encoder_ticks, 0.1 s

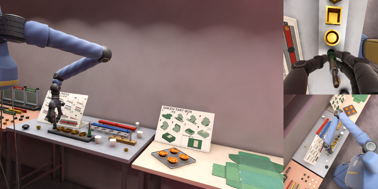R joints 81 40 -121 123 -64 -23 -1, 491 -197 886, -5 -2 -100, -99 16 4, 13, tips 0 -18 176, 15 18 178, -15 18 178. Torso joints 924. Base. Camera -900 -1172 1419, 96 20 -17, 22 -97 7
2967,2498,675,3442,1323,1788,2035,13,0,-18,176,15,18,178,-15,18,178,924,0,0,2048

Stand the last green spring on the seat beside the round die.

2960,2498,673,3436,1329,1781,2027,0,0,-10,173,15,10,175,-15,11,175,925,0,0,2048
